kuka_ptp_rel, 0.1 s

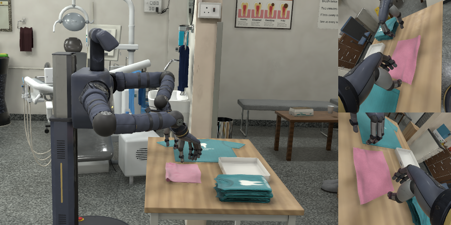R joints 59 75 -65 111 91 -53 -16, 488 -291 107, 0 0 -100, 68 73 0, 41, tips 15 19 124, 21 75 126, 4 75 125, -13 75 121, -28 77 109. L joints 94 16 -104 115 54 -56 64, 426 -92 107, 0 0 -100, -66 75 0, 41, tips 15 -19 124, 21 -75 125, 4 -75 125, -13 -75 122, -28 -77 110. Torso joints 558. Base. Camera 377 -2135 705, 1 98 -21, 100 -1 3

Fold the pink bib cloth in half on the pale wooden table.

R: PTP_REL {A1 0.36, A2 -1.60, A3 0.19, A4 -1.38, A5 1.33, A6 -1.32, A7 -2.91}
R: GRIP(41.9)
L: PTP_REL {A1 0.02, A2 -0.62, A3 -0.14, A4 -1.02, A5 1.13, A6 1.54, A7 -2.64}
L: GRIP(41.9)
